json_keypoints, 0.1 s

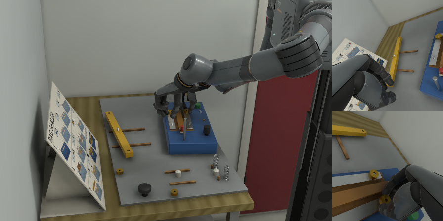R 431 -128 90, 1 1 -100, 67 -75 0, 17, tips 17 30 124, 25 63 125, 6 63 124, -14 43 56. L 520 151 207, -1 0 -100, -82 57 1, 12, tips 16 -33 124, 25 -61 125, 6 -61 124, -13 -40 67. Base. Camera 591 1430 840, -4 -90 -44, -100 3 3
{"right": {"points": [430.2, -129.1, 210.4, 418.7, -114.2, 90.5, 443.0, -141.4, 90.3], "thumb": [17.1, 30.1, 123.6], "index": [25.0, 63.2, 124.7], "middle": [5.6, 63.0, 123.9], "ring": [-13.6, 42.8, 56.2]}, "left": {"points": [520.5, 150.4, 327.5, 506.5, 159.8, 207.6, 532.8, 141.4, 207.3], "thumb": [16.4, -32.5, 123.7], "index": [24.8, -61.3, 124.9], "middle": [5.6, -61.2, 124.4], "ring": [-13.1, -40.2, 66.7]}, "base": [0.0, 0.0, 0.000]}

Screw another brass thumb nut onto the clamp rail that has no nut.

{"right": {"points": [431.3, -126.4, 211.3, 425.4, -117.7, 91.2, 437.5, -135.4, 91.3], "thumb": [19.1, 40.6, 120.7], "index": [25.0, 58.1, 123.3], "middle": [5.6, 61.2, 123.2], "ring": [-13.5, 42.8, 56.1]}, "left": {"points": [521.3, 150.0, 327.2, 507.1, 159.5, 207.3, 533.6, 140.9, 207.0], "thumb": [16.5, -32.8, 123.9], "index": [24.9, -60.8, 125.1], "middle": [5.6, -61.2, 124.7], "ring": [-13.3, -40.3, 66.0]}}
